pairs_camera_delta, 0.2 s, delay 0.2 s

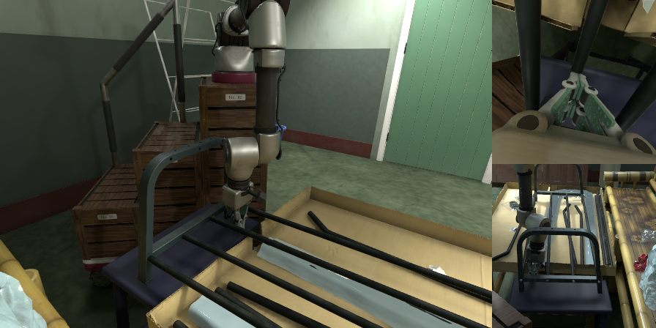R -30 185 854, -6 87 48, -62 34 -70, 0. Camera 506, 2 -93 -36

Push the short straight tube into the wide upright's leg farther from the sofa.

position x=+9 y=+3 z=-6 rotation rx=-1.1 ry=+0.5 rz=-1.2
